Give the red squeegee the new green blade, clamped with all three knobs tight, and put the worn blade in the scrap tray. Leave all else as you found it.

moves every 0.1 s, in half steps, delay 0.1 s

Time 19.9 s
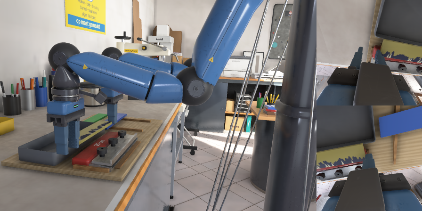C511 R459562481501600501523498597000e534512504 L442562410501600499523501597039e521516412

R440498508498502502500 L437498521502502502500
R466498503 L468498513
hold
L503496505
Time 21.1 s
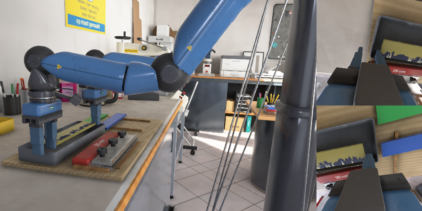C511 R445566484500600501525499597000e523504503 L428566414500600499524501597039e508510413

R499534494 L503536504
R497530495 L503532504
R497516495 L501518506
L501504506
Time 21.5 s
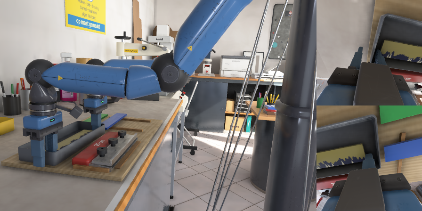C511 R446573483501600501525499597000e522503503 L428573413500600499524501597040e508510413

hold
hold
R500496500 L502498498
R501494506 L499496494
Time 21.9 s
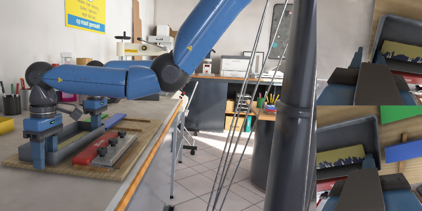C511 R446574483500600501525499597000e522503503 L428574413500600499524501597039e508510413

R501476506 L499486494
R501456504 L499472496
R501442504 L500460500
R502440508500498500510 L502456500
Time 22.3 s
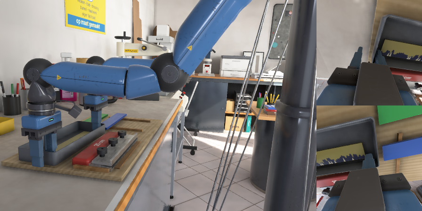C511 R446571484500600500524500597000e523505504 L428572412500600500524500597041e508510412

R498456521500488498509 L502454500
R494478542500474498517 L500454500
R488494570500454500500 L498454500
R486504591500438500516 L500456502
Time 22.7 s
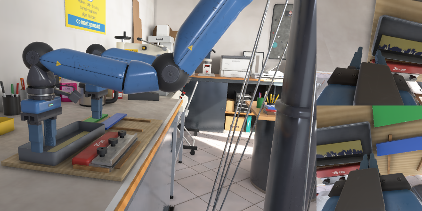C511 R445560489500600500515500599010e523505506 L428561412500600500524500597041e508510412

R485506603500432500500 L503458504
R484506610500430500514 L508464507500502500495
R484506610500430500500 L510474508500512500500
R484506608502430500509 L514486509500524498490
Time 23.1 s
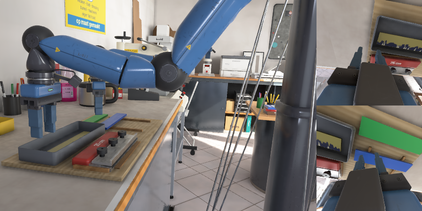C511 R442561508500600500472501596033e521505515 L428553413500600500525500597041e507509412

R484506608502430502500 L517494513500544498500
R484506610500430502509 L520498516500560500496
R485506607500430500500 L520498518500568500500
R485504603502432500510 L520500516500566500495
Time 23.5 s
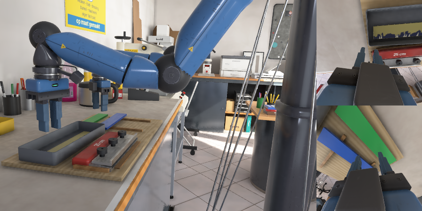C511 R438562532500600500427500568052e517501525 L431550415500600500548500587027e510511413

R487504586502440502500 L515500511500552500500
R493502563500454502500 L512500508500536500500
R496500531500474500500 L507500505500518500500
hold
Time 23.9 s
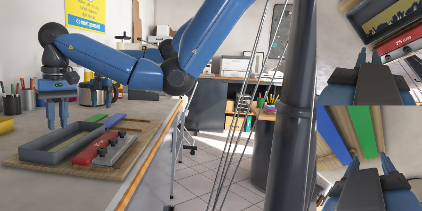C511 R435564554500600500403500524064e512494535 L435550419500600500583500556022e513512414

hold
R500498498
hold
hold
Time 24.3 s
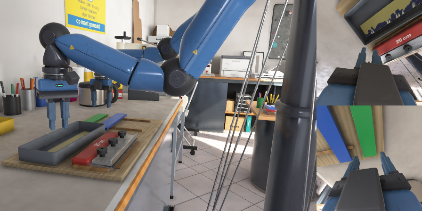C511 R435564555501600500402501520064e511493535 L436550419500600500584500555022e513512415

hold
R500500500 L500498500
L500498500
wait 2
R503520504
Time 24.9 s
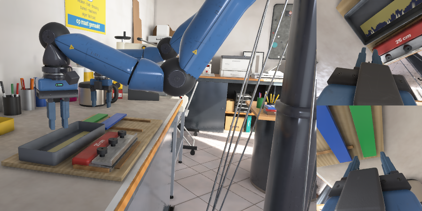C511 R435564555500600500402500520064e511493535 L436550419500600500584500555022e513512415

R504540507
R503548505
R500544502
R500530500
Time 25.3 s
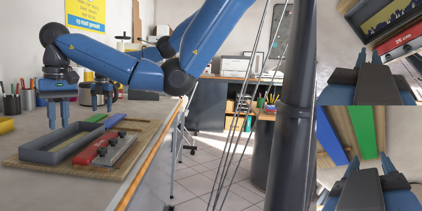C511 R435571556501600500402501520064e509491536 L436550419500600500584500555022e513512415

R500512500500502502460
R500504498500502502460
R502502500500500500460
R502498500500500500460
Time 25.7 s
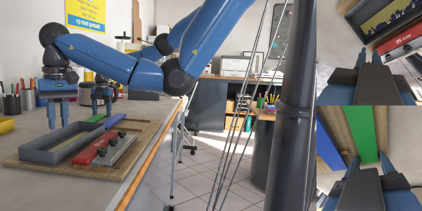C511 R435575556500600500402500521062e508488537 L435550419500600500584500555022e513512415

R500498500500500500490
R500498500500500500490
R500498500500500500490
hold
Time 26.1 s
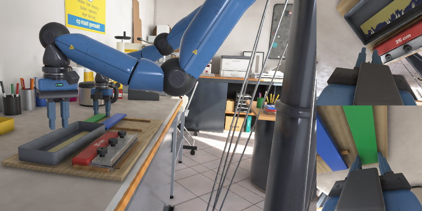C511 R435575556500600500402500521049e508488537 L436550419500600500584500555022e513512415

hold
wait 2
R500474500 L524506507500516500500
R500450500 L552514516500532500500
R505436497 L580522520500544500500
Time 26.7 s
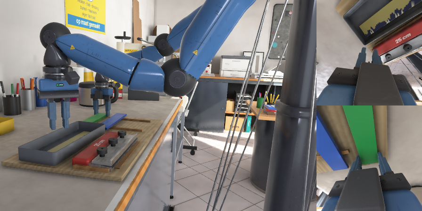C511 R435575556500600500402500521049e509490536 L436550419500600500585500553022e515513415

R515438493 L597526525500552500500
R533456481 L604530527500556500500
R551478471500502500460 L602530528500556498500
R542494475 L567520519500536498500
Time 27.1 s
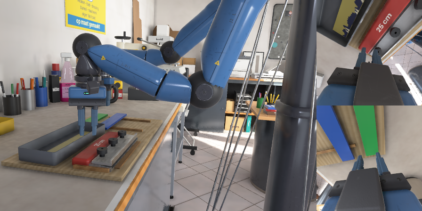C511 R437562555500600500402499521039e516498534 L454555424499600500598501521022e533521415

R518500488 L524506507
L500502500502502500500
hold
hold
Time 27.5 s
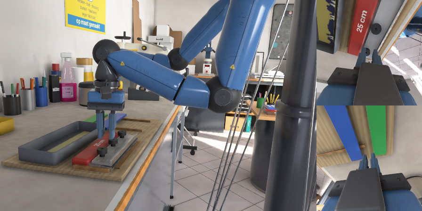C511 R444560551499600500402499522005e522504532 L466559428499600500600501499022e542522415

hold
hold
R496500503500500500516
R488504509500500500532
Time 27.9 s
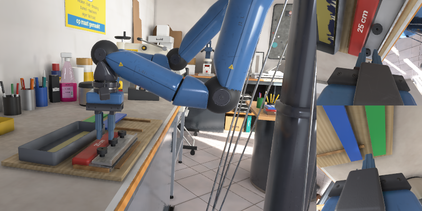C511 R444560551500600500402500522000e521503532 L465559427500600500600500499022e541522415

R478508513
R475512515500498500540
R473510516500498500540
R477508515500498500540
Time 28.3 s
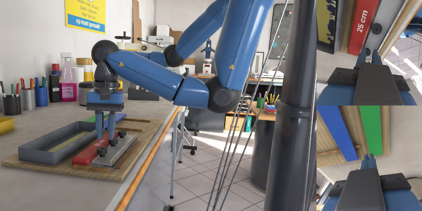C511 R440562554500600500402500521010e517499533 L465559427500600500600500499022e541522415

R482504512500500502539
R488504509500500502500
hold
hold
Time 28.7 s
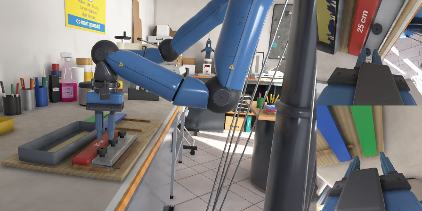C511 R435564556500600500402500521064e512494536 L465559427500600500600500499022e541522415

hold
R500520500
R500540500
R500546500
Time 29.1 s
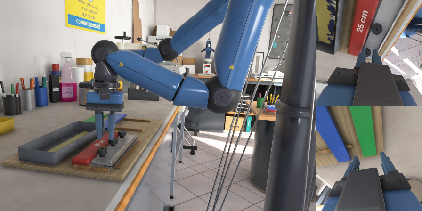C511 R435565556499600500402499521064e511493536 L465559427500600500600500499022e541522415

R500544500
R500530500
R500514500500500500460
R500504500500500500460
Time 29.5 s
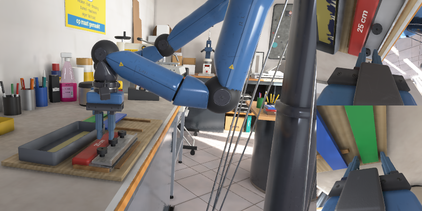C511 R435575556500600500402500521064e508489537 L465559427500600500600500499022e541522415

R500500500500500500460
hold
R500498500500500500460
R500498500500500500490
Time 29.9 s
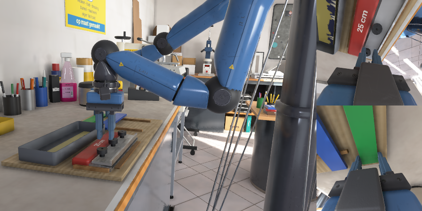C511 R435575556500600500402500521049e507488537 L465559427500600500600500499022e541522415

R500498500500500500490
R502498498500500500490
hold
R500500500
hold
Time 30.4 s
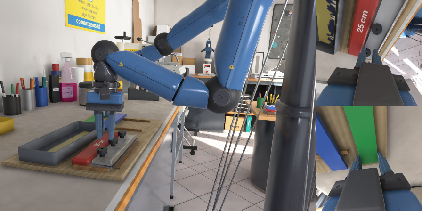C511 R435575556500600500402500521049e507488537 L465559427500600500600500499022e541522415

hold
hold
R500474500 L517504505500510500500
R502448500 L537510509500520500500
